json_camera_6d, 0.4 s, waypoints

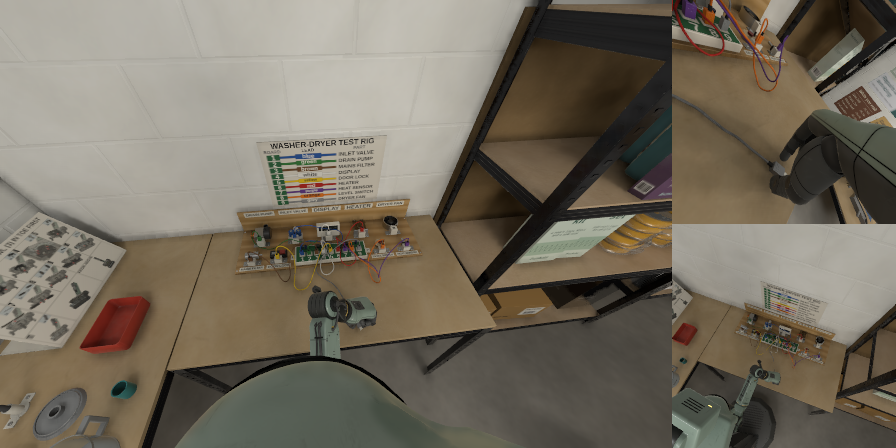R 82 351 806, 6 78 62, 89 -32 31, 14, tips 20 32 148, 20 79 150, 8 52 90, -13 48 80. Base. Head -17 46. Camera 1667, 0 -70 -72
{"arm": {"position": [0.082, 0.351, 0.806], "rotation": [-0.446, -0.535, 0.718, 0.893, -0.321, 0.315], "gripper": 0.014, "thumb": [0.020, 0.032, 0.148], "index": [0.020, 0.079, 0.150], "middle": [0.008, 0.052, 0.090], "ring": [-0.013, 0.048, 0.080]}, "base": [0.000, 0.000, 0.000], "head": [-0.296, 0.800]}

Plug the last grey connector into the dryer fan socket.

{"arm": {"position": [0.082, 0.355, 0.810], "rotation": [-0.446, -0.537, 0.716, 0.893, -0.322, 0.315], "gripper": 0.012, "thumb": [0.020, 0.034, 0.148], "index": [0.020, 0.077, 0.150], "middle": [0.008, 0.052, 0.090], "ring": [-0.013, 0.049, 0.080]}, "base": [0.000, 0.000, 0.000], "head": [-0.296, 0.801]}
